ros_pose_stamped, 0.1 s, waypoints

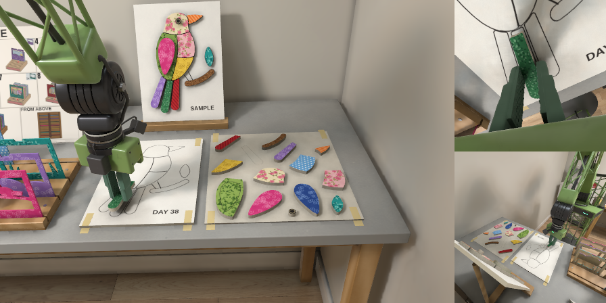R 809 198 16, 0 0 -100, 4 -100 0, 18. Camera 358 -220 503, 77 31 -56, 35 -94 -4
pose: {position: {x: 0.8090, y: 0.1982, z: 0.0155}, orientation: {x: 1.000, y: 0.022, z: 0.001, w: 0.002}}
gripper: {position: 0.0177}

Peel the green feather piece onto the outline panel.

pose: {position: {x: 0.8090, y: 0.1982, z: 0.0075}, orientation: {x: 1.000, y: 0.023, z: 0.001, w: 0.002}}
gripper: {position: 0.0113}
